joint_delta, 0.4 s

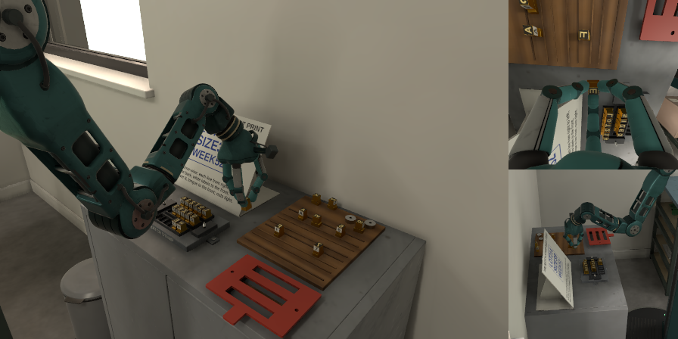R joints -29 19 107 -31 -93 -154, 485 135 986, 3 -15 -99, -98 19 -6, 13, tips 0 -16 153, 14 8 153, -10 6 151. Torso joints 764. Base. Camera 89 -520 1426, 49 76 -43, 84 -54 0

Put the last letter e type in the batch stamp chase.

R300419602359406628487t500505498i493495496m503498498 B500500500
